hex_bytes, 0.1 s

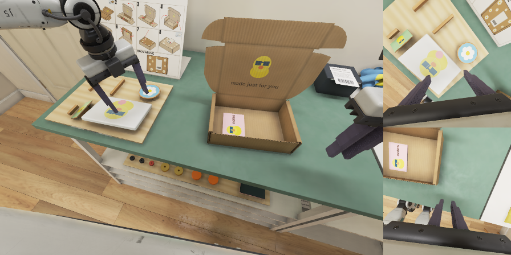R 349 340 189, 0 100 -1, 99 0 -14, 24. L -200 365 398, 5 99 11, 75 -11 66, 105. Base. Head 9 53. Camera 1233, 0 79 61, 100 0 0

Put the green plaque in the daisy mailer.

800800800800800800CF88F67378058087D87192E5800800800800800
